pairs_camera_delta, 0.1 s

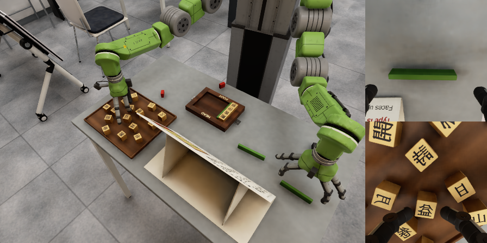R -243 -68 1031, 7 63 77, -13 -76 64, 126, tips 18 -104 128, 18 104 128, -18 24 147, -18 -24 147. L 378 187 749, 6 63 77, 73 50 -47, 126, tips 18 99 131, 18 -103 128, -18 -67 146, -18 68 147. Base. Camera 782, -6 -63 -77

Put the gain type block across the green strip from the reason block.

R: position x=+1 y=+7 z=+8 rotation rx=+0.1 ry=+0.7 rz=+0.8 thumb thumb_x=+0 thumb_y=+0 thumb_z=+0 index index_x=+0 index_y=+0 index_z=+0 middle middle_x=+0 middle_y=-1 middle_z=+0 ring ring_x=+0 ring_y=+0 ring_z=+0 | L: position x=+0 y=+0 z=+0 thumb thumb_x=+0 thumb_y=+0 thumb_z=+0 index index_x=+0 index_y=+0 index_z=+0 middle middle_x=+0 middle_y=+0 middle_z=+0 ring ring_x=+0 ring_y=+0 ring_z=+0 | base forward=+0 left=+0 turn_left=+0.0
